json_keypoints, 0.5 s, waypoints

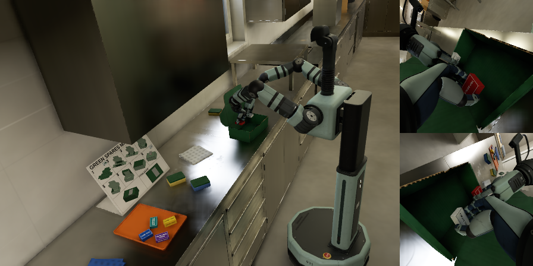R 575 -9 1002, 21 -10 -97, -7 99 -12, 25, tips 13 21 104, 18 59 105, 3 59 105, -10 57 102. L 570 105 1001, 20 13 -97, -6 99 12, 37, tips 13 -14 104, 17 -64 105, 3 -63 105, -10 -63 102. Base. Camera -566 1579 1975, 63 -61 -48, -74 -66 -14
{"right": {"points": [549.1, 3.4, 1118.8, 576.4, -31.1, 1004.9, 573.0, 13.6, 999.5], "thumb": [12.8, 21.1, 104.2], "index": [17.5, 59.0, 105.1], "middle": [3.2, 58.7, 105.2], "ring": [-10.3, 57.2, 102.3]}, "left": {"points": [546.1, 89.5, 1117.6, 568.0, 133.2, 1004.3, 571.1, 76.7, 997.5], "thumb": [12.7, -14.0, 104.5], "index": [17.4, -64.1, 105.1], "middle": [2.8, -63.2, 105.1], "ring": [-10.5, -63.0, 102.1]}, "base": [0.0, 0.0, 0.000]}

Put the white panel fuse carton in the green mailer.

{"right": {"points": [558.7, 3.8, 1034.8, 585.8, -23.1, 920.0, 583.5, 7.3, 916.4], "thumb": [12.8, 31.1, 102.2], "index": [17.6, 53.0, 104.1], "middle": [3.5, 55.6, 104.1], "ring": [-10.4, 54.5, 101.7]}, "left": {"points": [554.7, 88.9, 1033.6, 576.8, 125.5, 919.5, 579.2, 83.4, 914.3], "thumb": [11.7, -27.0, 102.5], "index": [17.4, -61.0, 105.0], "middle": [3.7, -56.1, 103.1], "ring": [-9.8, -60.6, 102.2]}, "base": [-0.1, -0.1, 0.000]}
